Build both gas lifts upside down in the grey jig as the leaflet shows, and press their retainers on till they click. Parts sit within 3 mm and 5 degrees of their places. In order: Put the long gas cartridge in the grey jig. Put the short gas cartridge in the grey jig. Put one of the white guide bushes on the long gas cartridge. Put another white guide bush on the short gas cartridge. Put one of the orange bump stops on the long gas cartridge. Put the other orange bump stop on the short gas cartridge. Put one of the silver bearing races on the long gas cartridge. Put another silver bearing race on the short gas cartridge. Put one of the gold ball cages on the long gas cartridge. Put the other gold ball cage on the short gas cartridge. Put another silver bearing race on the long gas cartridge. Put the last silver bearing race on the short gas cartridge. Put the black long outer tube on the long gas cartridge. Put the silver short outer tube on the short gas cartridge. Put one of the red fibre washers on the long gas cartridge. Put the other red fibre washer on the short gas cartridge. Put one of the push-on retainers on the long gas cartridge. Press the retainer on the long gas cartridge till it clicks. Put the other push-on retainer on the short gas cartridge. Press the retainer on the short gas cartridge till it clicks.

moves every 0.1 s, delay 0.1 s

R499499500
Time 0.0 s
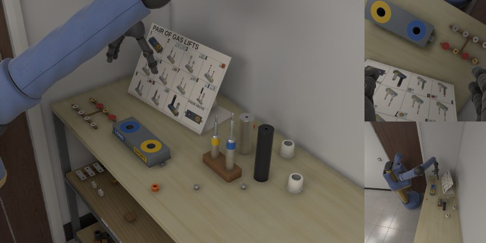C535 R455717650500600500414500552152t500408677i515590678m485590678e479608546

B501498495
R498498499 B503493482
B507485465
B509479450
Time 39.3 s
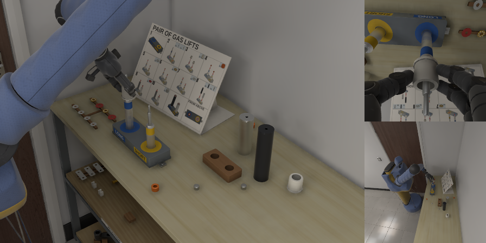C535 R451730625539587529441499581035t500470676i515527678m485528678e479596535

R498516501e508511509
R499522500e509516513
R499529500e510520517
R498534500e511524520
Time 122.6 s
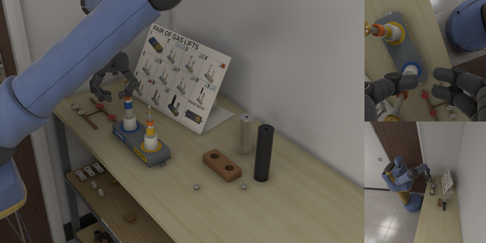C535 R439731612500600499401500488020t500478658i515520660m485521660e485599527

R464518517500520500500e498512538
R466519519500519501500e497513540
R470519523501519501500e496515540
R473520526501520500500e495517541
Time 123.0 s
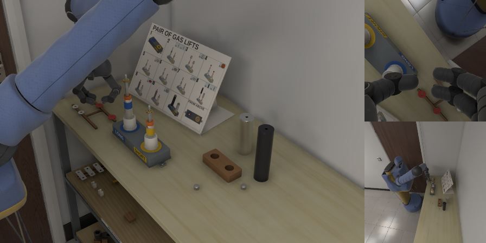C535 R425739619500600499401500516020t500478658i515521660m485521660e482604544

R476520530500520500500e493519542
R479519533500519500500e493520541
R482519535501519500500e493521539
R483520537501520500500e491522539
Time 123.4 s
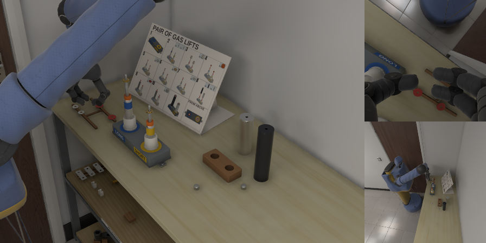C535 R416748632500600499410500543020t500478658i515521660m485521660e478611563

R483522538500520500500e490524540
R482524541500519500500e489527541
R481526542501519500500e486529542
R479529540501518499500e485530541
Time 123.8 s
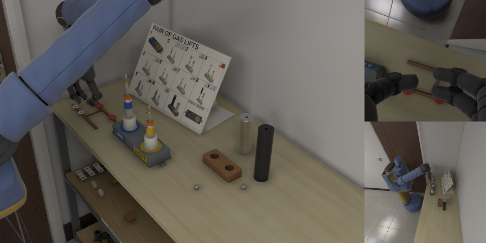C535 R409758649499600499426500567020t500478658i515521660m485521660e472622581

R480528531501515499500e487529535
R483526521501511500500e491526526
R490521511
R496517504501502500500
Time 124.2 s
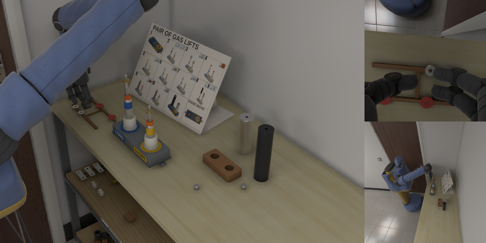C535 R402769661500600499441501581020t500478658i515521660m485521660e467632593

R499508500
R499502499
hold
hold
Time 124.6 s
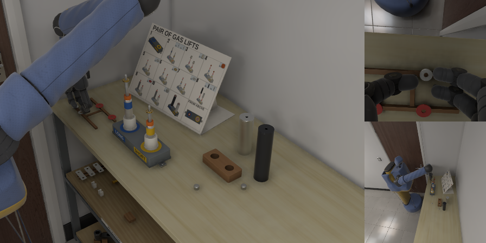C535 R401773661500600500441500581020t500478658i515521660m485521660e467634593

R498505500
R498511500
R498512500
R499508501
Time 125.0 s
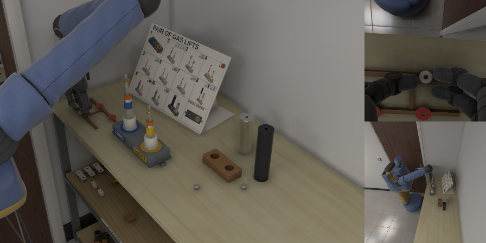C535 R401776661500600500441500581020t500478658i515521660m485521660e467636595

hold
hold
Rt500504500i500496500m500496500
Rt500505500i500495500m500495500
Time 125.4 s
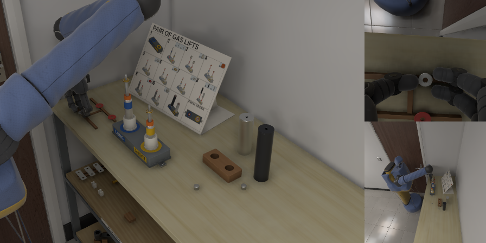C535 R401777661500600500441500581019t500479658i515520660m485520660e467637595

hold
Rt500503501i500495500m500495500
Rt500502501i500495500m500495500
Rt500498501i500495500m500495500
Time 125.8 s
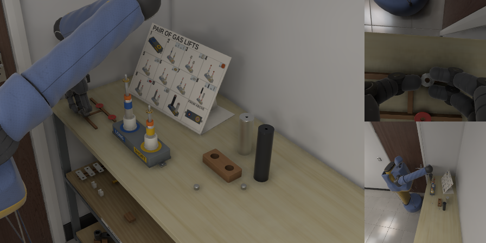C535 R401777661500600500441500581009t500483658i515515660m485515660e467637595

Ri500495500m500494500
Ri500494499m500494499
Ri500494499m500494499
R500501499t500502500i500499499m500498499
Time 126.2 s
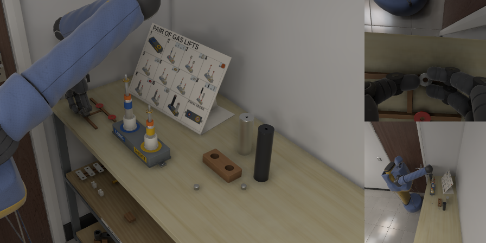C535 R401777662500600500441500581007t500480659i515510661m485511661e467637595

Rt500503500i500500499
Ri500500499
Rt500502500
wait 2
R499499500
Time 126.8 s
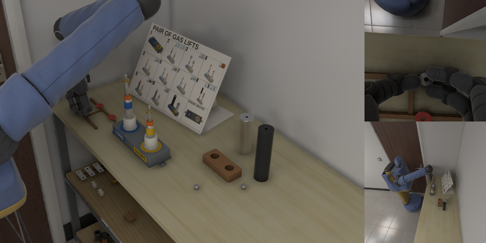C535 R401777661500600500441500581006t500482658i515511660m485511661e467637595

R499497500
R499492500
R499487499
R500481497e500486492
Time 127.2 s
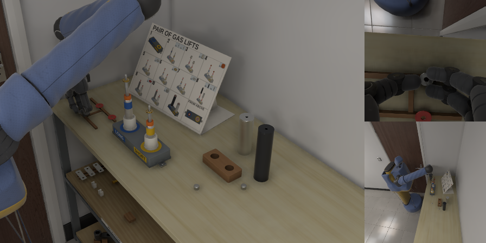C535 R401775661500600500441500581006t500482659i515511660m485511661e468635594

R502475493
R506465487
R511457480
R516453475e513468463
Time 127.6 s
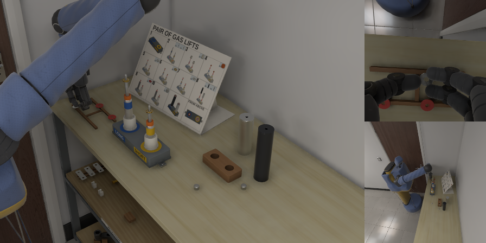C535 R403763657500600500441500581006t500482659i515511660m485511661e470626585

R519453472e514467458
R523454471e515470454
R526456471e515473452
R530457473
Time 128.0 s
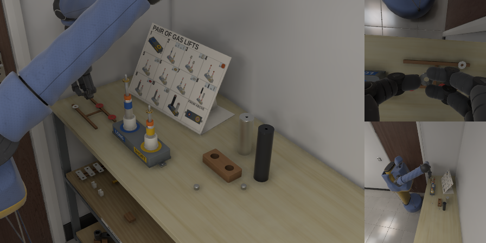C535 R412744645500600501441499581006t500482659i515511660m485511661e476612566

R532457476
R535458479
R537460482e507480455
R540461484e504481456
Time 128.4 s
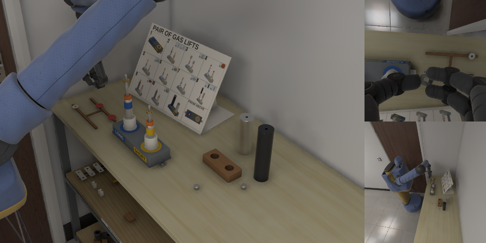C535 R426727635499600501441499581006t500482659i515511660m485511661e481603545

R541462485499500499500e503484458
R540465485e503488461
R538470485e503490465
R529484488e504496476
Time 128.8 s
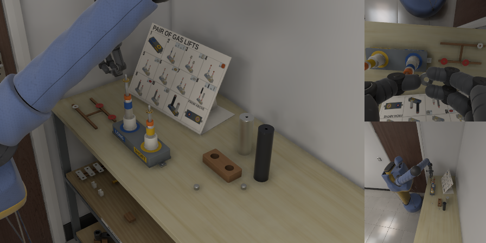C535 R443712629499600500441499581006t500482659i515511660m485511661e483597528

R521496492e505501487
R511508497e505505497
R504512500
R499509501
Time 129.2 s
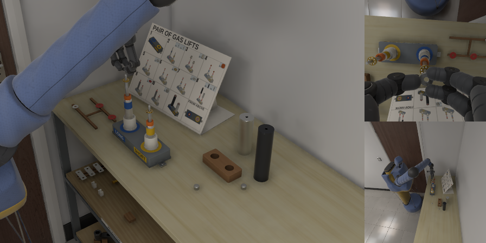C535 R452712626499600500441500581006t500482659i515511660m485511661e484599525

hold
hold
hold
R498501499
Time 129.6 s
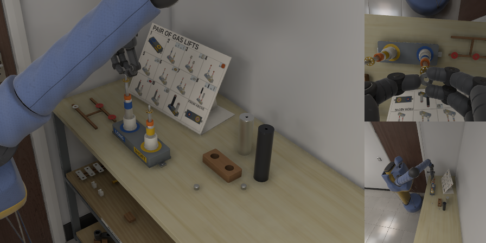C535 R452713626500600500441500581006t500482659i515511660m485511661e484599525

R498504499
R498506499
R498507500
R498509500
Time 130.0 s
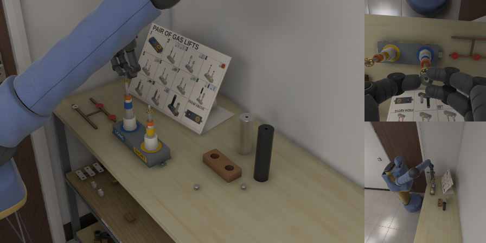C535 R452715625500600500441500581006t500482659i515511660m485511661e485600526

R499510500t500501499m500499499
R499507500t500499499i500502499m500502499
Rt500495500i500508500m500508500
Rt500493500i500512500m500512500
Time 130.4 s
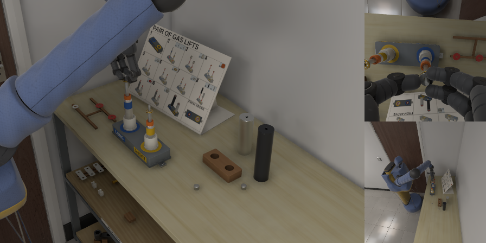C535 R452719625500600500441500581008t500482658i515512660m485512660e487602527

Ri500511500m500511500
Ri500509500m500509500
Ri500506500m500506500
Ri500505500
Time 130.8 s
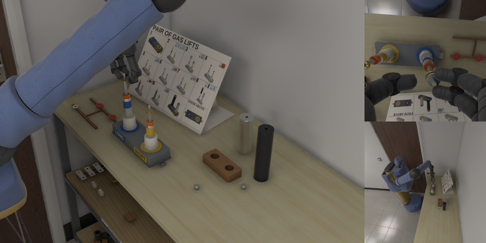C535 R452719625500600500441500581026t500475658i515523659m485524660e487602527

Ri500504501
Ri500499500m500499500
Ri500497500m500498500
Rm500497500
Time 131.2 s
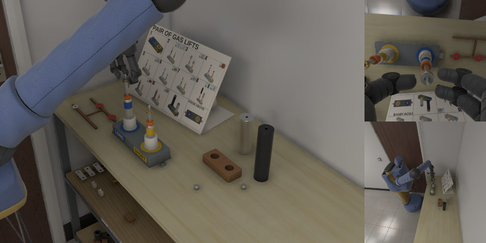C535 R452719625500600500441500581029t500475658i515526660m485526660e487602527

hold
R498497500
R498490500
R498483501t500503500i500496500m500497500
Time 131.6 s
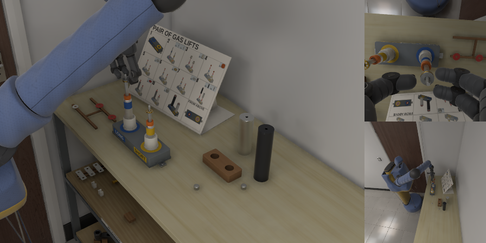C535 R451719625500600500441500581026t500475658i515524660m485524660e486601526

R494479502t500502499i500498499m500498499e493490497
R488480504t500502500i500498500m500498500e491489502
R480486510t500502499i500498499m500498499e491492511
R473495515t500506497i500495498m500494498e492498520
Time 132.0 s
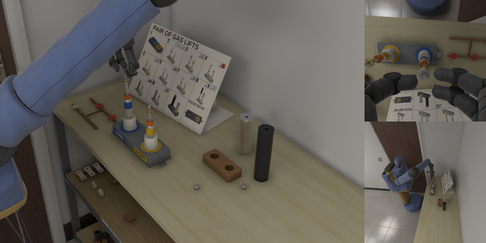C535 R449711626500600500441500581022t500477658i515522659m485521659e482597527

R466511520t500501500i500499500m500499500e494505531
R463523522t500504499i500497500m500497500e496511539
R462531523t500497502i500502502m500502502e497516543
R463535523e497519543
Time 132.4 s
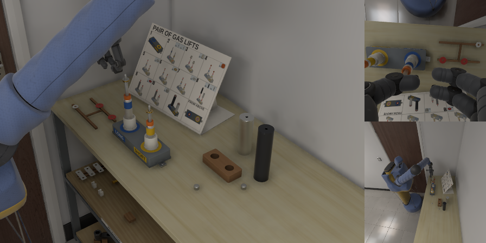C535 R435717635500600499441501581015t500481657i515519659m485518659e479600543

R464536522e496521543
R465536523e494522544
R466536524m500501500e492523544
R467536526e490524544
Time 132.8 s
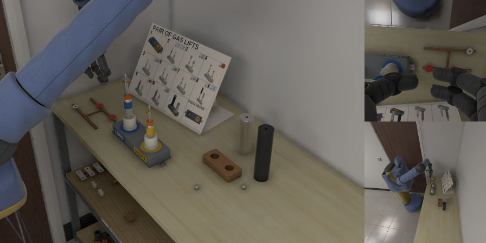C535 R421732645500600499441501581020t500478658i515520660m485520660e475608562

R469536527e489525543
R469537528e487527544
R471537529e486528542
R471537528e484529541
